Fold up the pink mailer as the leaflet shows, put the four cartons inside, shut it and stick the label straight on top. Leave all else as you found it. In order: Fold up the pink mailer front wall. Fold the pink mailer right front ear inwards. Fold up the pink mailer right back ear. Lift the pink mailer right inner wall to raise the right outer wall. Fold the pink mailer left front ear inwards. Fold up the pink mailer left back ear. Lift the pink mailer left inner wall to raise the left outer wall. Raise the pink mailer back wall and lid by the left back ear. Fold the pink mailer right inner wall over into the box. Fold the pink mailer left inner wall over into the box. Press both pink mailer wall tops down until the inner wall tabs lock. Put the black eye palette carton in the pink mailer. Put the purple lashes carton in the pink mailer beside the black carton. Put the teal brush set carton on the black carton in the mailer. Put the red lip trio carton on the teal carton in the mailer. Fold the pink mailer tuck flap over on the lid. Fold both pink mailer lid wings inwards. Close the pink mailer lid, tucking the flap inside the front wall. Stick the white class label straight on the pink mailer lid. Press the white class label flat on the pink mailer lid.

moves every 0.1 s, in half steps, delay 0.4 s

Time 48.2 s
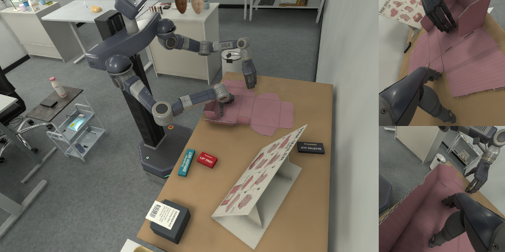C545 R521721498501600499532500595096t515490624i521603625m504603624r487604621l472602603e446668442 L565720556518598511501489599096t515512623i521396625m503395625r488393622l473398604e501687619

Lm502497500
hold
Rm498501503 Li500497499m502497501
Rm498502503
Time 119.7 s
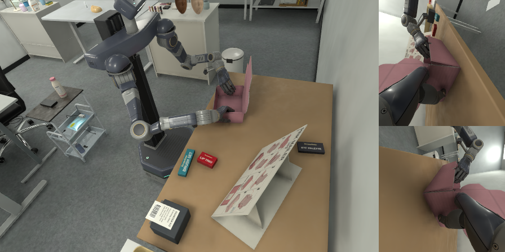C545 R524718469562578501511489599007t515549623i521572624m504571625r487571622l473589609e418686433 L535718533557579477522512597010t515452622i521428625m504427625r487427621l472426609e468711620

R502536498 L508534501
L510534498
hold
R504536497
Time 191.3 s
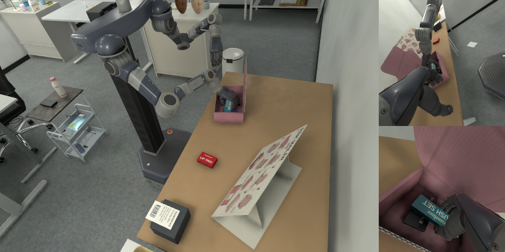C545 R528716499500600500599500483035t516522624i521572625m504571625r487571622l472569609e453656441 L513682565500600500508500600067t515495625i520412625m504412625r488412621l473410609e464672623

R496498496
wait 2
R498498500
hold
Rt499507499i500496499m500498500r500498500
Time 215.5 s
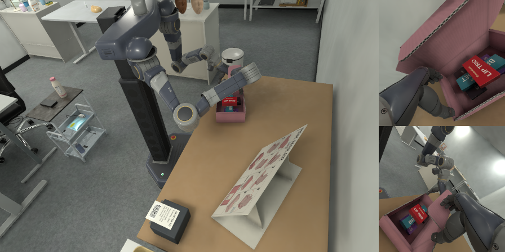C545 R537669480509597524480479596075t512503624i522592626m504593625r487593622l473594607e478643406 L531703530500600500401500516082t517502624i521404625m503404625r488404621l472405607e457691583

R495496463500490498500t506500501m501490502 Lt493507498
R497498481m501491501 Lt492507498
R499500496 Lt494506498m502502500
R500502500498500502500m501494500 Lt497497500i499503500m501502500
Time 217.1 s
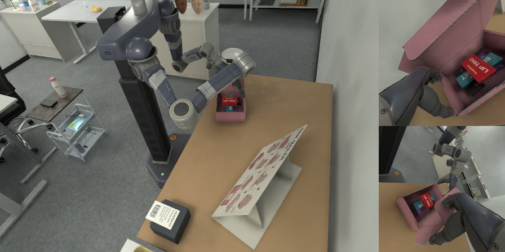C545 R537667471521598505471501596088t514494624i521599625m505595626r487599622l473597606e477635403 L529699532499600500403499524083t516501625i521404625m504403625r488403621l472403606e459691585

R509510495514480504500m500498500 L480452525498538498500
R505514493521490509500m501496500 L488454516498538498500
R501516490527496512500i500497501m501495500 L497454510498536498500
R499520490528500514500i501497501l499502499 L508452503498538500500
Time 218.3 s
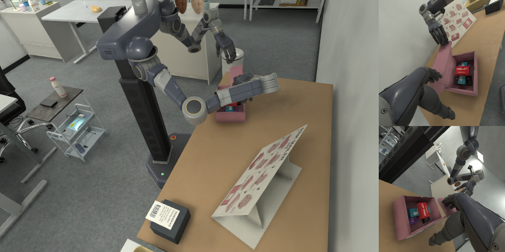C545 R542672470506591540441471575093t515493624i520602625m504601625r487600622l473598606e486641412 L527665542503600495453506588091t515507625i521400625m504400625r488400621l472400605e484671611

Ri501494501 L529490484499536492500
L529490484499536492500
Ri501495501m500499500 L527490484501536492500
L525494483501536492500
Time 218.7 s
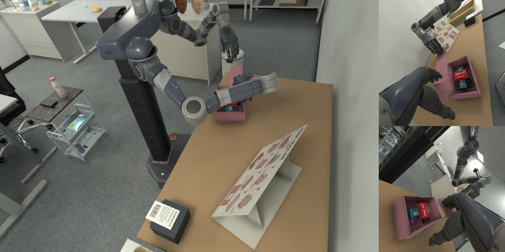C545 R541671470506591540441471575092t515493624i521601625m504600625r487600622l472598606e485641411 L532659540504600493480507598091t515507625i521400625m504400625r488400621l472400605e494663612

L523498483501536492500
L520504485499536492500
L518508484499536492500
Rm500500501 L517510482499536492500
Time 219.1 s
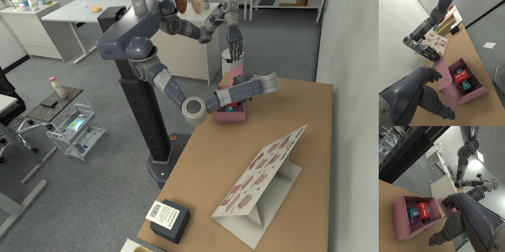C545 R541672470506591540441471575091t515493624i521600625m504599625r487600622l472598606e485641411 L539656536508599492508508599091t515507625i521400625m504400625r488400621l472400605e503658609

L515510482499536492500e525480481
L517510482499536492500e524474485
L516510484499536492500e525466491
L514516488495532493500e517478492
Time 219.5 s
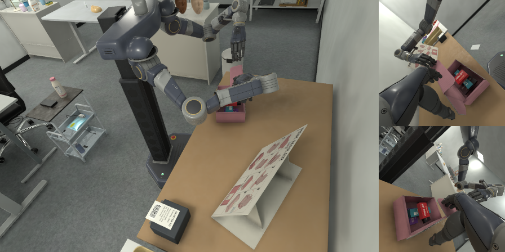C545 R541672470506591540441471575091t515493624i521600625m504599625r487600622l472598605e485641411 L544657533511599489536506593091t515507625i521400625m504400625r488400621l472400605e509654604

Rm500500499 L509524493488526498500
L504536499481518507500
L499544506476510515500
L499542510471504518500
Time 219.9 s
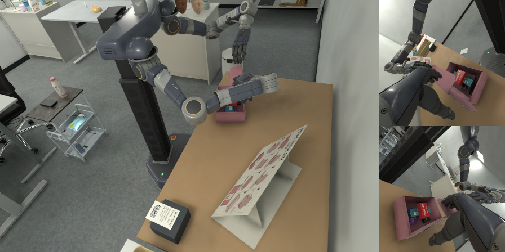C545 R541672470506591540441471575092t515493624i521600625m504600626r487600622l472598605e485641411 L548660529513598485561504579091t515507625i521400625m504400625r488400621l472400605e515649601

L499536510471500518500
Ri500496501 L497522506482498512500
hold
hold
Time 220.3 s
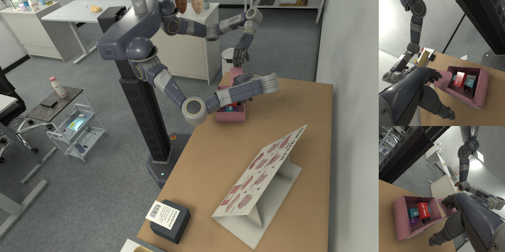C545 R541672470506591540441471575091t515493624i521600625m504600625r487600622l472598605e485641411 L549667528506595470571517568091t515507625i521400625m504400625r488400621l472400605e513653599

Li501500500
hold
L498500498
hold
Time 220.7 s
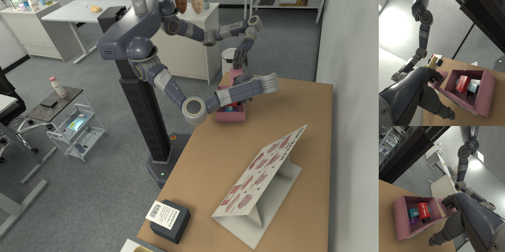C545 R541672470506592540441471575091t515493624i521600626m504600625r487600622l472598605e485641411 L549672529497590457569533564091t515507625i520400625m504400625r488400621l472400605e509660599

hold
R502504498501510492500t500503500i500495500m500496500r500496500l500497502 L500502500501492494500t500497500i500504500m500504500r500504500
R502506498502518486500t500512500i500488500m500488500r500488500l500490504 L500506502500482486500t500489500i500512500m500512500r500512500l500506503
R494508497500526486500t500512500i500488500m500487500r500488500 L493508503500474484500t500489500i500512500m500513500r500512500e460526525
R488506498499532490500t500510500i500490500m500494500r500495500 L489508505500470488500t500490499i500506500r500505500l500508503
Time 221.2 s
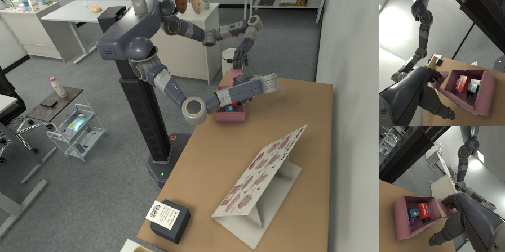C545 R541672470506592540441471575091t515493624i521600626m504600625r487600622l472598605e485641411 L549672528497590457569533565091t515507625i521400625m504400625r488400621l472400605e509659599

R486506500501532492500t501507500i500496500m500496500r500496500 L487506504499468494500t500497499i500505500m500505500r500504500l500504501
R488504502503532496500t501518499i500492500m500493500r500496500l500497500e446526480 L487506504496468497500t500504500m500505500l500504501
R487504504506534499500t503527497i499487499m500490499e448524485 L488504502494466501500l500503501
R487502506508534501500t503521498i499490500m500491500 L486504500493466503500m500505500
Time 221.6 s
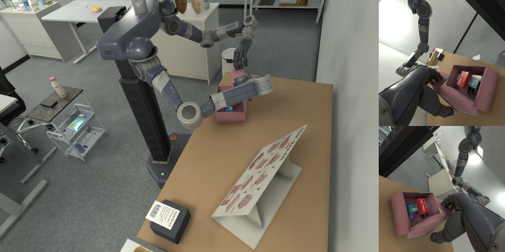C545 R542673469517591539449475582073t515503625i521590625m504592625r487590622l472590609e479645408 L549673528509590457563528572074t515497625i521409625m504407625r488410621l472405607e504663602

R486502510508534503500i500491499m500487499r500492500l500495500 L484504496493466505500m500505500
R486500514509534505500t501507499m500487500r500487500l500489500 L485504494493466505500t504486501i500507500m500502500r499505500l500504500
R488500516511534506500t501503499r500486500l500489500 L485504490491466507500t504472499i500514499m500505500
R489502519511532506500t502501499i500499500m500492500r500488500l500492500e459524502 L484502486488468510500t505464496i499517499m500507500
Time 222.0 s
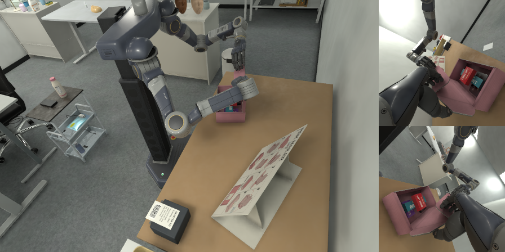C545 R540673469530589535470474592054t514516624i521580625m504589625r487587622l473586609e467651403 L547673529522588458545529584072t512499624i521414625m504409625r488412621l472410609e493671604

R489504521515528508500t502500500i500501501e463526507 L482502481484472510500t503476497i500509499m500505500
R487506522521524507500t502499501m500499501e461536517 L483502477480474509500t502484496i500510498m500512499r500509500l500506500
R488508525525520506500i500502500m500501500 L481504475477478509500t501495499i500506500m500511500r500515500l500514500
R488508527528514504500t503500500 L483504477475484507500t501501500i500502500m500507500r500514500l500514500
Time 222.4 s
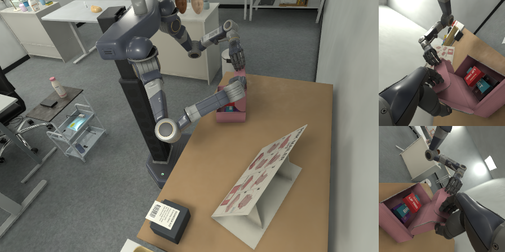C545 R537673472536587533494467594036t513523624i521572624m504577625r488578622l472576609e456658403 L544674528529586459522536591059t513491625i521421625m504413625r487413621l473415609e482679601

R494504517518506503500t503500500 L488504482483492506500t503501500i500498501
L496506487t505499501m500500501
R501506508t504497500i500509500m500509500r500512500l500512500 Lt505497501i500498501m500499501
Rt505493500i500512500m500511500l501514500 L499508492500502502500t505498501i500498501
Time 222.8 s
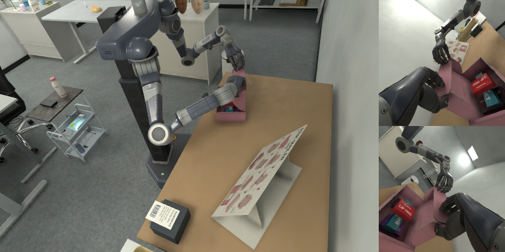C545 R535673477540583539513453587040t512519624i521573625m504574625r488570621l472572610e447665406 L541673524533582453501550587029t512474623i521436623m504424624r487422622l473422609e469687592

Rt506493500r500512500 Lt505498500i500498500m500499500
Rr500507500l500505499 Lt505498500i500498500
Lm500499500
R498500498500500500500t502501500l499502500 L498500500500500500500
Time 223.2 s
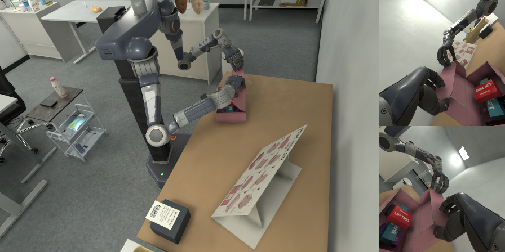C545 R535673479541580544516446583049t512512624i521576625m504577625r488573622l472575610e444669409 L540673522534579448497556583037t510482624i521433625m504427625r487429622l473431609e465689588

Rt502502501i500500501
Rt501503501
R498498502t501504500
Rt500504500
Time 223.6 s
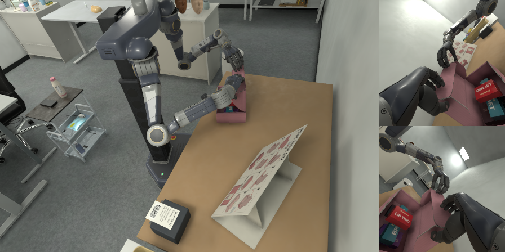C545 R535674479540580544516446583066t516504624i521586625m504585625r488585622l473587609e445669409 L540673522534578448498556583041t511484624i521431625m504426625r487430621l473431609e465689587

Rt500505500
L498504498t502498500
R497500504t500505500 L499510494501502504500
Rt500505500 L497514492501502506500
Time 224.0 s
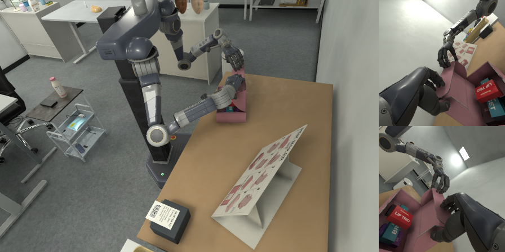C545 R535674479540580544516446583065t516505624i521586626m504585625r488586622l472588609e444669409 L540672522534578448498556583041t513484624i521431625m504425625r487431622l473431609e465689587

R500500502502500500500t500505500
R500500500t500505500 L499514494
Rt500505500
Rt500505500 L499514494
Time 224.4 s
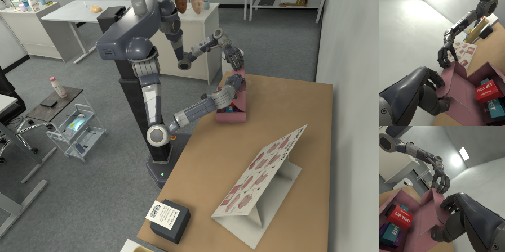C545 R535674479540580544516446583064t515506624i521586626m504585625r488586622l472588609e444669409 L540672522534578448498556583041t513484624i521431625m504425625r487431621l473431609e465689588

Li500499500m500499500l500499500
Lt502502501i500494501m500496501r501495501l500496501
Lt502507501i500486501m500490501r501492501l500488501
Lt502509500i500484500m500489500r500487501l500481500
Lt502507500m500491500r501489500
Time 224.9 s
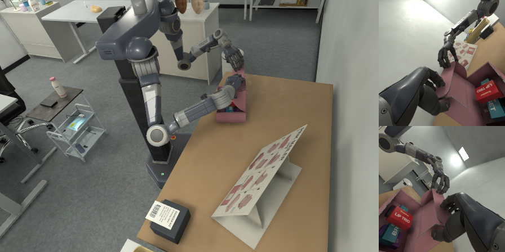C545 R535674480540580545516446583062t515508624i521586626m504585625r488586622l472588609e444669410 L540672522534578447498557582041t513484624i521431625m504425625r487431621l473431609e465689587

Lt502505499i500494499m500494499r500487499
Rm500500501 Lr500493499
Rt502502500 Li500498500r500497500
Lm500501500r500501500
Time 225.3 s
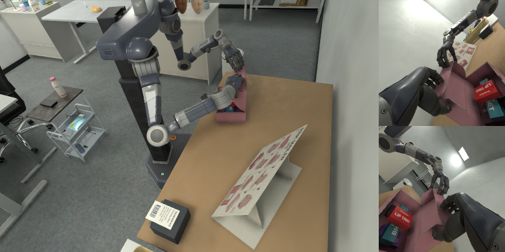C545 R535674479540580545516446582061t514509624i521586626m504585625r488586622l472588609e444669410 L540674521533579448497556583062t514492625i521415626m504414625r487419622l472414610e465689587

Rm499500500 Lt502499500
Lt502498501m500502501
Rt502502500 Li500501500m500503501
Rt502501500 Lt502497501
Rm500499500 Lt501495500i500502500m500501500r500505500l500502500
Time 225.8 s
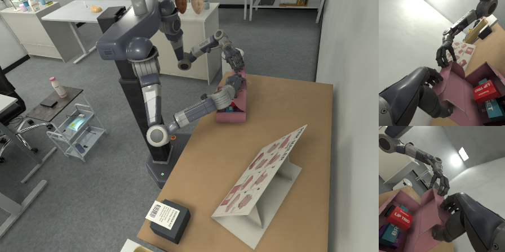C545 R535674479540580545516446582062t515509624i521586626m504586625r488586622l472588609e444669410 L540674521532579448497556583071t515497624i521411625m504410625r487412621l473412610e465689587

Lt501491500i500504500m500502500
Ll499501499
Rt501501500 Ll499498499
Lt500494500i500504500m500504500r500502500l499499498
Lt500496500i500503500m500503500
Rm501499500 Lt500498500i500502500
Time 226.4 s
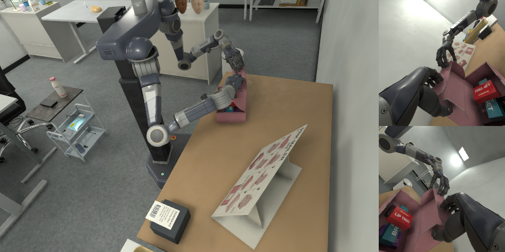C545 R535674479540580545516446582062t515509624i521586626m504586625r488586622l472588609e444669410 L540674521532579448497556583067t515494624i521412625m504410625r488416621l474416611e465689587

Lt500499500i500501500
R498500500 L500498500491498505500t500499500m500501500l500500501
R499500496502500500500 L502492498478494511500t500499500i500499500m500499500r500499500
R501500496502498500500m500498500 L504488499476488515500t500501500i500498500m500497500r500498500l501501501
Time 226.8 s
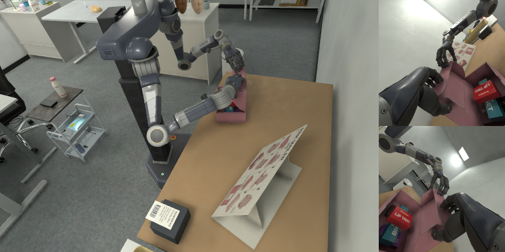C545 R535674479540580545516446582062t515508624i521586626m504586625r488586622l472588609e444669410 L540674521532579448497556583063t515491624i521414625m504411625r488418621l473417610e465689587

R500500498502498500500 L506490499484480516500t500502500i500496500m500496500r500496500l500498500
R500500500504498501500 L510492499490474515500t501503500i500495500m500495500r500495500l500496500
R498500500504498503500t500501500i500499499m500497500 L510494497494472515500t501509500i500491500m500491500r500487500l500489497
R498500500 L512496498500474516500t501516499i500484499m500486500r500480500l500486495
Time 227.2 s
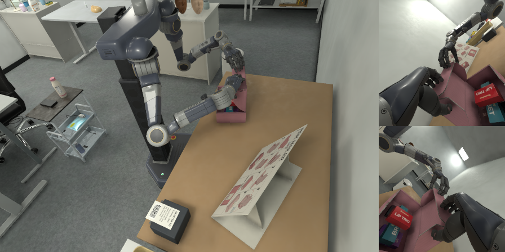C545 R535674479540580545516445582063t515508624i521586626m504587625r488586622l472588609e444670410 L540673521530576442493562578064t515492624i521414625m504412625r488418621l473416610e463690585

R500500500502498502500 L513498496505476519500t501516497
Rm499497500 L513502494511482522500t501512496i500494499m500495500l499492496
R500500500502500502500i500500501 L514504490517492525500t502506497l499494497
R500500500504500503500t500501501m499496500 L514506488520498527500
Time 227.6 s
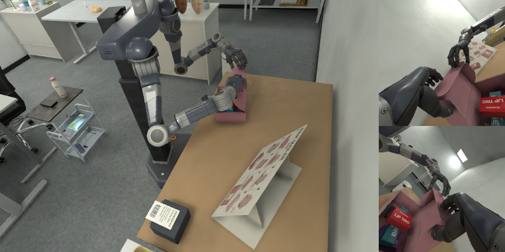C545 R535673479538579548515443581063t516508624i521586625m504586625r488586622l472588609e445670410 L543672520531574441472567569078t515499624i521408625m503405625r487410622l473411609e458692579

R500500500504498503500 L512508488520502527500t500499501e588462561
R500500500502498502500 L508508489518504527500t502496502
R498500500502498502500t500502500 L506508489519506525500t502495503
R492504501503488505500 L497506490514512516500t502494503
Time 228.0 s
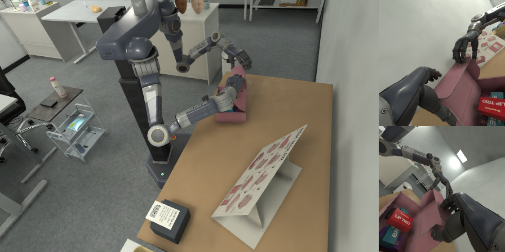C545 R535673478537579550515443580063t515508624i521586625m504586625r488586622l472588609e445670410 L546672519525584451453555570096t514518620i521395624m503394626r487394621l473399604e465690585

R486506502505476505500m501497500 L485504494505518505500t501494502
R480506501506468503500 L476506499498520498500t500494502
R473508502502466498500m502497499e529488496 L472506500495518495500
R471512504497468493500m501498499e523486493 L470506500493516495500t499496501
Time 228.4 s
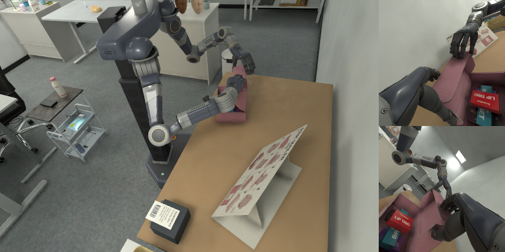C545 R535673478535578552515441579063t515508625i521586626m503585626r488586622l472588609e446670410 L547675517506593465446533578096t516517621i521395624m503394626r487394621l472396603e484681595

R469514506491470491500t500502499e521484493 L467508501493516495500
R467516507486470488500 L469510502495514493500t499496501
R467518507482472485500t499503499m500499500 L469510502497514493500t499496501i502500500
R477514507488482488500t499503500 L478506501496510497500i502501500
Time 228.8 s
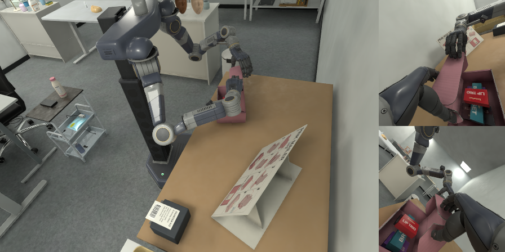C545 R531674478522577560499438579063t515507625i521586626m504585625r488586622l472588609e451668410 L543676516500594465457531585096t517513623i520395624m503394626r487394621l472396603e484681595

R490506503
Rm500500501 L496500499500502500500i502502501
Rt499503501 Li502503502
Li502505502
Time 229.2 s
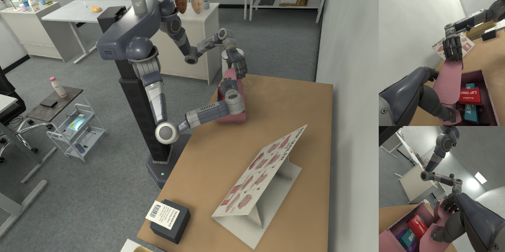C545 R524678479516581557476447581063t516507624i521586626m504584625r488586622l472588609e454666409 L537678516500592461468537587096t515511623i520395624m503394626r487394621l472396603e477684594

Rt499503500 Lt500496501i502507502
hold
Lt501495501
Rm499499500 Li503506502
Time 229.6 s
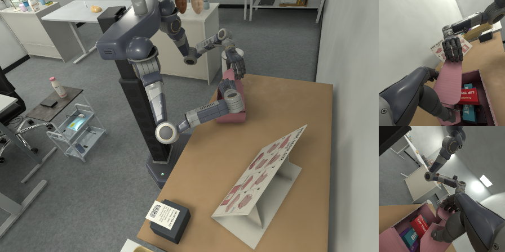C545 R523679479516581556473449582063t515508624i521586626m504585625r488586622l472588609e454666408 L536679516500592460470538587096t515511623i520395624m503394626r487394621l472396603e476685593

Rt498503500
Lt500497500i503507502
hold
Rm500499500
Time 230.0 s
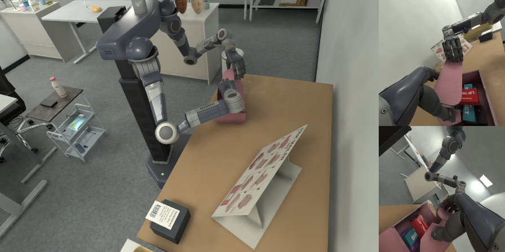C545 R523679479516581556473449582062t515508624i521586626m505585626r488586622l472588609e454665408 L536679516500592460470538587096t515510623i520398625m503394626r487394621l472396603e476685593

hold
hold
hold
Rt498502500 Li501505501
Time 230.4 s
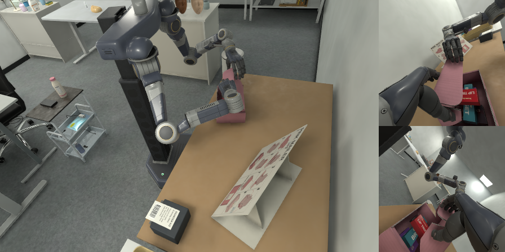C545 R523679479516581556473449582062t515508624i521586626m504586626r488586622l472588609e454665408 L536679516500592460470538587096t516509623i521399626m503394626r487394621l472396603e476685593

hold
Li501505501
hold
Li501506501
hold
Rm499498500 Li501507502
Rm499498499 Li501509503
Li501509502
Li501508502
Rm500497500 Li501506501
hold
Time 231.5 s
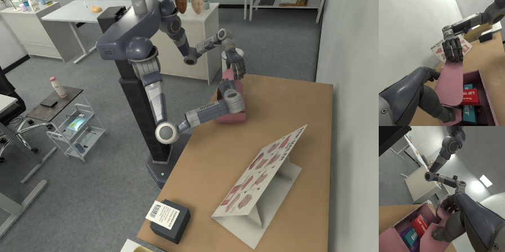C545 R523679479516581556473449582063t515508624i521586626m504586626r488586622l472588609e454665408 L536679516500592460470538587096t515510623i521400626m503394626r487394621l472396603e476685593

Rt499502500 Li501505501
R498502502498498498500 L496502501
R485512506490494486500 L485510504499504496500
R470524510483492477500 L475518509497506492500
R467530507485490476500t499501499e474506498 L471522508495506491500
R469530506489486478500 L475522507495506491500t499497501
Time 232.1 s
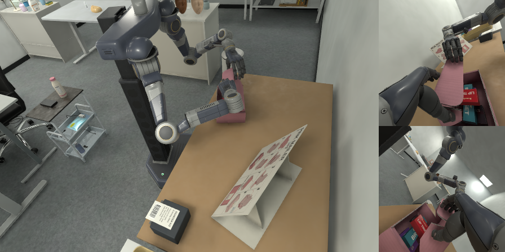C545 R523679479516581556473449582063t515508624i521586626m504586625r488586622l472588609e454665408 L536679516500592460470538587096t515510623i521401626m503394626r487394621l472396603e476685593

R473530502490488482500 L479522505495508491500i500504501
R477530503490490482500t499503500 L481522505495508493500
R481526503490490484500 L485520506495504493500t500497500
R484524502492492487500m501499501 L487518504495502493500i500502500
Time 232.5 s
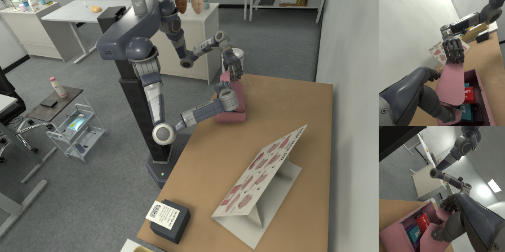C545 R518683480524583550462461584063t515508624i521586626m504585625r488586622l472588609e450667408 L532682517503591458474542587096t515510623i521401626m503394626r487394621l472396603e468688589

R486524502497496490500t500504501 L487518506493500495500
R486522502501500492500 L487518508489496494500i499500500
R486522502503502494500 L487518508487494494500i499501501
R488522502507504497500 L487518508487494494500i500494499
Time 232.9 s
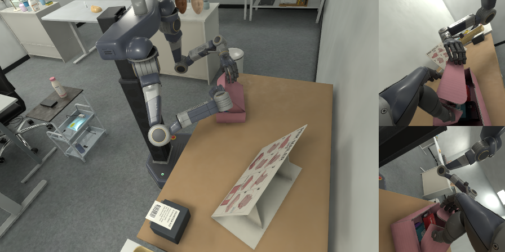C545 R514690480531583546450473582063t514507624i521586626m504585625r488586622l472588609e445669409 L528686518506588454481547586095t515509623i521403627m503394626r487394621l472396603e459691581

R490522499512506502500m500500499 L490516511485492494500i500492498e474488410
R493520495517506506500t501503500 L492514513483490494500t502499501
R495518493521506511500t501503500e484512514 L494514513482490495500
R495516495519504511500 L494514513482492495500
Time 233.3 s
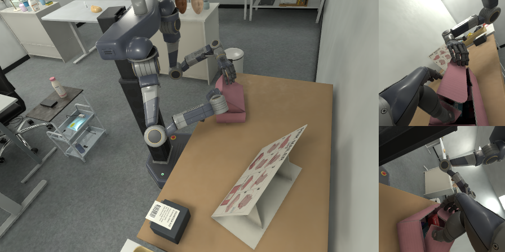C545 R511695480537580547448476582063t514508624i521586626m504585626r488586622l472588609e439672412 L526690519511584447481555582094t514508623i521403627m503394626r487394621l472396603e449692565

R496510497511502506500 L497508510t502499500
R498508500t504500500r500497500 L497506504498498500500
Rt506499500r500496500 L500504502
Rt508498501
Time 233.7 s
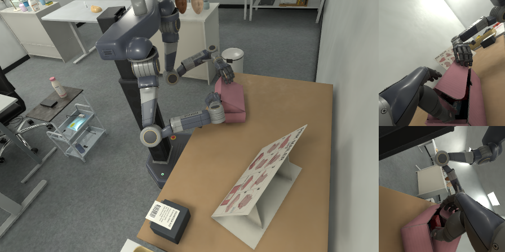C545 R509699480536575555452464580061t515510625i521586626m504585625r487588622l472588609e434676416 L525693521519576438479565573096t515508623i521396625m503394626r487394621l472396603e444689547

Rt509497501r500495499 Lt502503500
Rt510497501 Lt503503500
Rt511496501
hold
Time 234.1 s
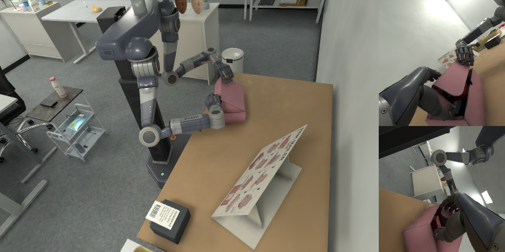C545 R509700479535573559454459579059t510511624i521586626m504585625r487588622l472588609e432677417 L524694522522573435478569569094t515504624i521396625m503394626r487394621l472396603e444688543

Rt512495501r500496500 Lt503504499
Rt513495500r500496500
Rt514494500
Rt514494500r500495501
Rt515494500
Rt515494500
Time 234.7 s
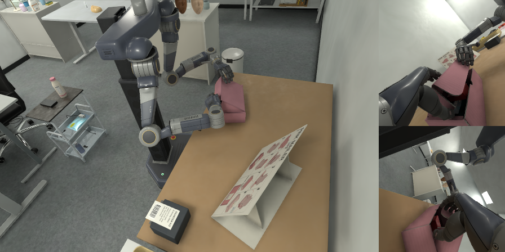C545 R509699479535573558453460579060t511511624i521586626m504585625r488587621l472588609e432677417 L524694522522573435478569569093t516504624i521396625m503394626r487394621l472396603e444688544

Rt516494500 Lt503504500
hold
Rt517494500r500497500
hold
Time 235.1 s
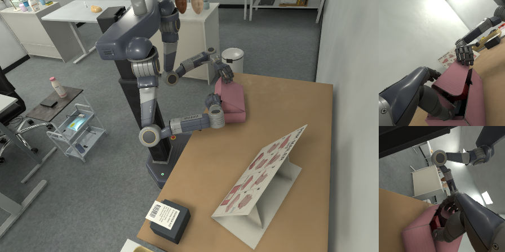C545 R509699479535573559453460579061t512510624i521586626m504585625r488585622l472588609e433677417 L524694522522573435478569569094t516504624i521396625m503394626r487394621l472396603e444688544

Rt517494500r499498500
Rt518493500 Lt504504499
hold
Rt519493500
hold
Rt519493499r500499499 Lt502504499
hold
Rt519492499
Rt520492499
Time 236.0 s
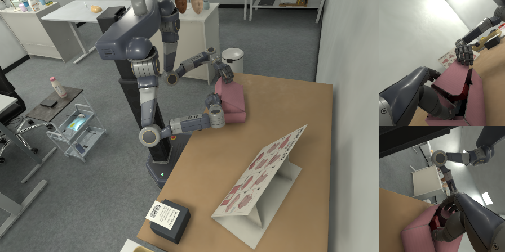C545 R509699479536573559453460578061t513509625i521586626m504585625r487585622l472588609e433677417 L524694522522573435479569569093t517504624i521396625m503394626r487394621l472396603e444688544

Lt501504499
hold
R498512500499504504500t520492499r500499501
R497516504492516499500 L498500500500504502500
R499518508487526494500 L498502500500508502500
R499518508485532492500t521491499 L498502500500508502500
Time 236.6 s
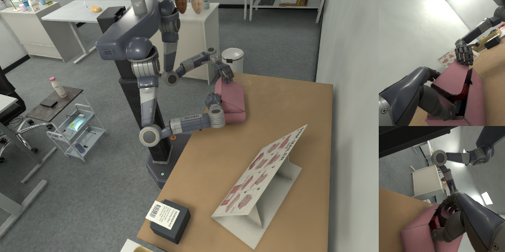C545 R509699479536573559453460578061t514509624i521586626m504585625r487586621l472588609e433677417 L524694522522573435478569569094t517504623i521396625m503394626r487394621l472396603e444688544

R501518506485532492500e444506526 L498502498502506502500
R505518507485532492500t521491499e451492507 L500502498504506503500
R505520505487530492500t520491499e457480490 L501502496506506503500
R504520503489524492500t518491499r499499500e469474477 L499504494510510503500
